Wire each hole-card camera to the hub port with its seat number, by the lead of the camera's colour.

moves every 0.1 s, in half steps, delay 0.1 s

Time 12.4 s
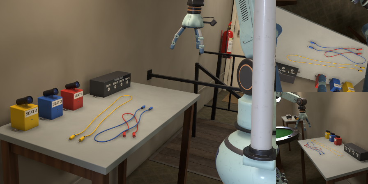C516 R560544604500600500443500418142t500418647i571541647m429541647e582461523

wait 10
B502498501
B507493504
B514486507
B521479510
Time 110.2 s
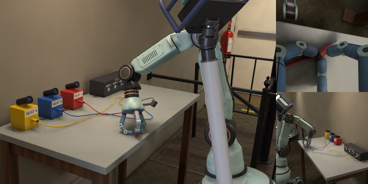C516 R502625542514587452429475434018t500483632i515509633m486509632e563524550

hold
Rm497501501
Rt500497502
R500506500
R500508500t500503501i496497500m502498501
Rt500504501m503498501
R500508500t500504501i495497500m503497501
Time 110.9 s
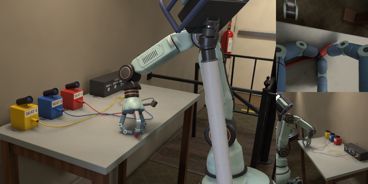C516 R502625542514587452429475434017t500485632i516509633m486509632e563524550

Rt500504500m504497500
Rt500504500i496498500m504497500
Rt500499500i496498501m504497500
Rt500500499i499500500m501499499
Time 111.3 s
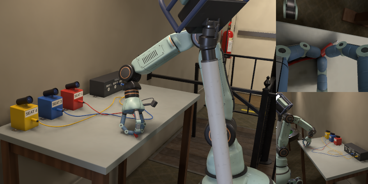C516 R502625542513587452429474434009t500488633i512507631m490506633e563524550

Rt500503498i497499499m504497497
R501506498t500504498i497498499m504497496
R501500498
R501492498
R500484500i498499500m504497497
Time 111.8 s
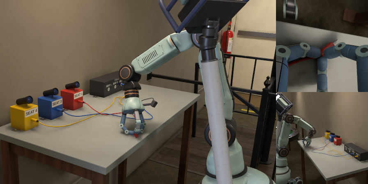C516 R502625542514587452429475434006t500489632i510506630m491506632e564524550

R500476500t500502499i500500501m503498498
R500470500
R500470500
R500482500
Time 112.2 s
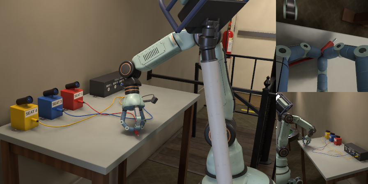C516 R502620542513587452429475434006t500489632i510506630m491506632e567523549

hold
hold
hold
R499478517498508499500
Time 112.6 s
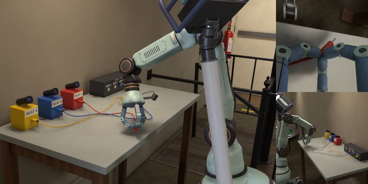C516 R502618542513587452429475434006t500489632i510506631m491506632e567523549

R498456539498518499500
R495452566498532499500
R491456586496542498500
R490464592496548498500t500503498i499499499m504497497
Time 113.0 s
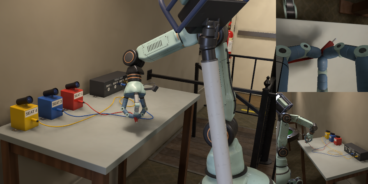C516 R501610553505586449418474449006t500489632i510506631m491506632e569523547

R491470590496548498500i498499499
R492474588496548498500
R492480588498550499500
R493484586498550499500m505496497
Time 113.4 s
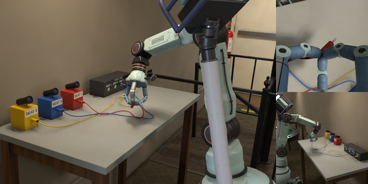C516 R498603576483584448404474488005t500490632i509505630m491506632e566523549

R492488584496550500500
R492490584496550500500
R492494582496548498500
R491498581498548499500
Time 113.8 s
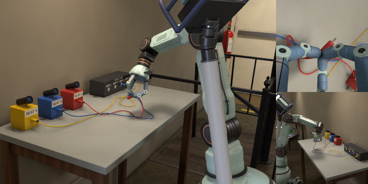C516 R496600592467582454406475521005t500489632i509505630m491506633e564524551

R491500581498550499500
R491500581496550498500
R491502581496550500500
R491506581497550501500
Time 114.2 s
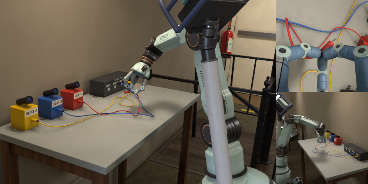C516 R493600613451581468423477559005t500489632i508505630m491506633e561526558

R492510582498550499500
R491512581498550499500
R490514583498550499500
R489520585496550500500
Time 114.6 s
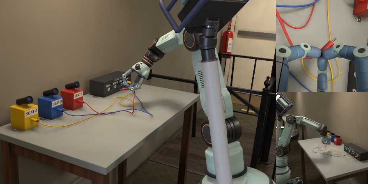C516 R491603632444581486450480584005t500489632i508505630m491506633e559528564

R488524587496550500500
R487530588498550499500
R484532587498550499500
R481534583498546499500
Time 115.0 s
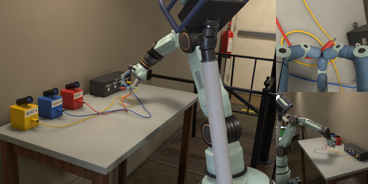C516 R488609652442582505486483598005t500489632i508505630m491506633e556532572

R477534573498538499500
R472532553500528500500
R473528532500516500500
R483516514
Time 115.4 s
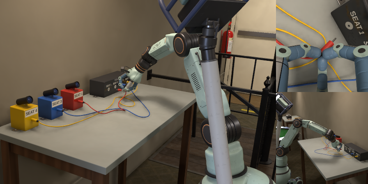C516 R483615664445582516506485599005t500489632i508505630m491506633e553536578

R494504504502502501500i501500501m503497497
hold
hold
Rt500503499
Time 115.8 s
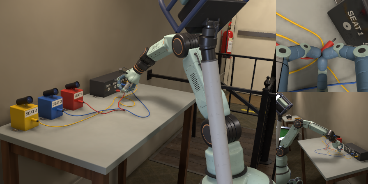C516 R482616665445582517508484598005t500489632i509505630m491506633e552538580

R497500501
R488498503
R477496507500502500500
R472494509
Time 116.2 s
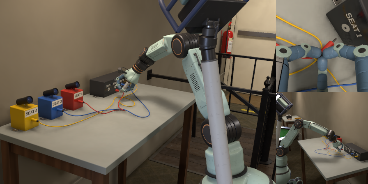C516 R479616666445582517508484598005t500490633i509505630m491506633e551538581

R472494509
R478498510
R484504511
R489508510502500501500
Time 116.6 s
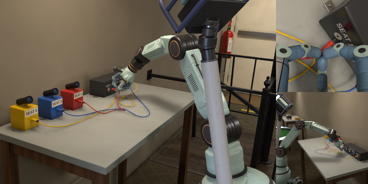C516 R474616668445582518508485598005t500490633i509505630m491506633e548541583

R492510509
R494512508
R495510507
R497502503506502511500
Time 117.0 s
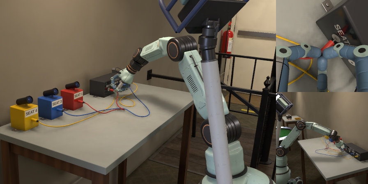C516 R473618670445582518508484598005t500490633i509505630m491506633e547543585

R496498498510504522500t500504498i499500500m505496497
R499496497513504525500t500504497
R498498499514504524500t500504497i498499499m506496496
R499498502510502513500
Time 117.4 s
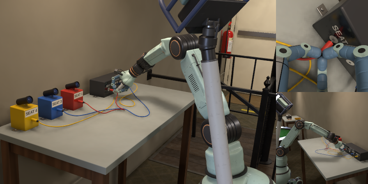C516 R473617670433569526514477596005t500490633i508505630m491506633e550539581

hold
hold
hold
R493500501t500507496i496498498m510494493
R486500502t500511492i491495493m515491487
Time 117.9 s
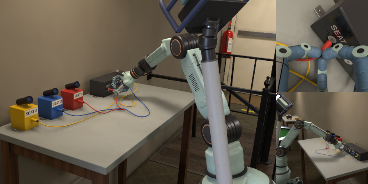C516 R473617670432568527515476596004t500490633i507504629m491506633e550539581

R485500504t500513491i489494491m517489485
R486500507t500513491
R481500509
R478500510
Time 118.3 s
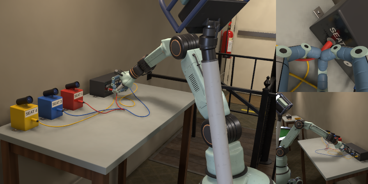C516 R471617670432568528515476596001t500490632i505503628m491507633e549540582

R481502509
R478500510
R478500510
R478500510
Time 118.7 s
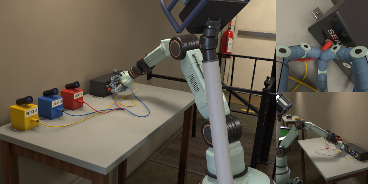C516 R470617671432568527515476596002t500489632i504502628m491506632e549541583

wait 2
R487500505t500511494i495497497m514491490
R494500499t500509496i498499499m511493493
R499500497t500508496i499500500m509494494
R502502496t500506497i501500500m508495495
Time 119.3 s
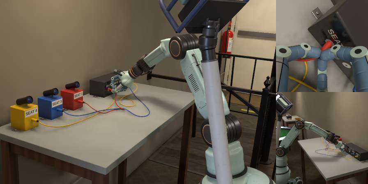C516 R471617670432568528515476596002t500490633i505503629m491506633e549540582

R502502496t500502498i503502501m504497496
Rt500493499i509505502m496501498
R503500497t500488500i512507503m490503499
R506498496t500487501i511506503m489504500
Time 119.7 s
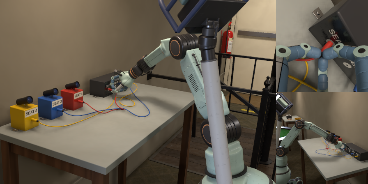C516 R471617670432568528515476596014t500485632i512508631m488508632e549539582

R508494497t500493501
R509490495m497502501
R512486492
R514484493
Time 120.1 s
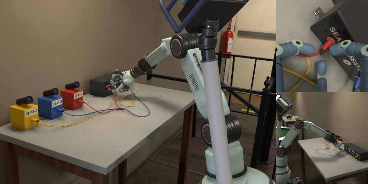C516 R473615669432568528515476596028t500477633i519511633m481511633e551538580

R509490495
R503496499
hold
hold
R509474495
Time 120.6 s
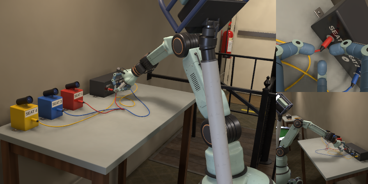C516 R474614668432568528515476596029t500478633i519511633m481511633e552537579

R515444491t500495500i505503500m496502500
R520418489t500489503i514508507m486508507
R520404489t500486507
R524396486
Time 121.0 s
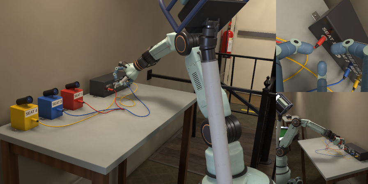C516 R478600666432568528515476596046t500470635i527516637m473516637e556532572

R530394482t500495503
R544422475
R555458470
R555488470
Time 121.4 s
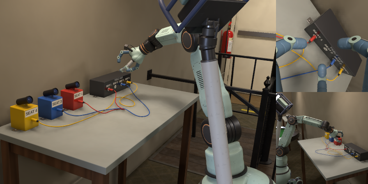C516 R486581662432568528515476596059t500463640i533519640m467519640e561527563

R546506474
R526510485
hold
hold
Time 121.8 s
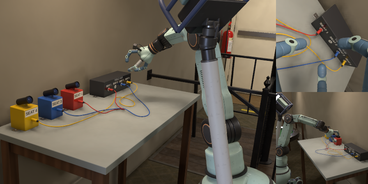C516 R494581657432568528515476596060t500462640i533519640m467519640e563526558

hold
hold
hold
hold
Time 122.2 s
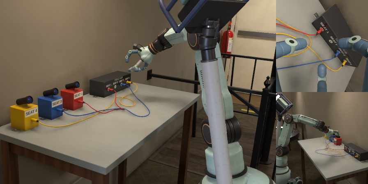C516 R494581657432568528515476596060t500462640i533519640m467519640e563526558

hold
hold
hold
hold
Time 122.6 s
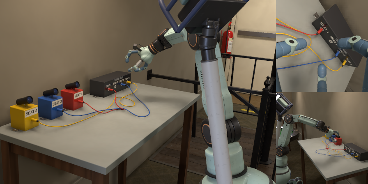C516 R494581657432568528515476596060t500462640i533519640m467519640e563526558

done
